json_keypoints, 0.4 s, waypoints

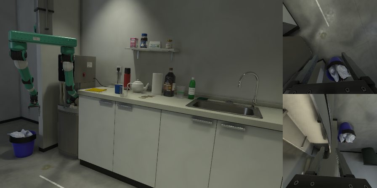R 387 -308 651, 67 23 -71, -33 94 0, 37. L 334 37 605, 0 0 -100, 0 100 0, 80. Base. Camera -1874 437 1242, 75 -64 -17, -64 -77 6
{"right": {"points": [307.3, -335.7, 735.7, 396.5, -334.9, 650.6, 377.8, -281.2, 650.5]}, "left": {"points": [334.4, 37.0, 724.5, 334.1, 87.1, 604.6, 334.1, -12.9, 604.5]}, "base": [0.0, 0.0, 0.000]}

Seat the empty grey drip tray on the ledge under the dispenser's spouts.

{"right": {"points": [276.7, -262.1, 770.9, 365.7, -287.8, 686.2, 356.3, -214.8, 686.1]}, "left": {"points": [334.4, 37.0, 724.4, 334.3, 87.0, 604.5, 334.3, -13.0, 604.4]}, "base": [0.2, -0.2, 0.000]}
